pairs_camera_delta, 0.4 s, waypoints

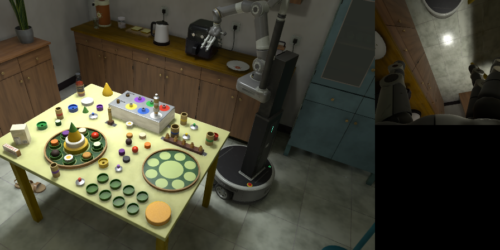R 225 -670 2434, -8 79 60, -70 39 -60, 152, tips 0 -93 176, 30 124 157, 0 90 178, -30 124 157. Base. Camera 2133, 8 -79 -60

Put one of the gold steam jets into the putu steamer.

position x=+0 y=+0 z=+0 rotation rx=+0.1 ry=+0.0 rz=+0.0 thumb thumb_x=+0 thumb_y=+0 thumb_z=+0 index index_x=+0 index_y=+1 index_z=+0 middle middle_x=+0 middle_y=+0 middle_z=+0 ring ring_x=+0 ring_y=+1 ring_z=+0 | base forward=+104 left=+12 turn_left=+13.5
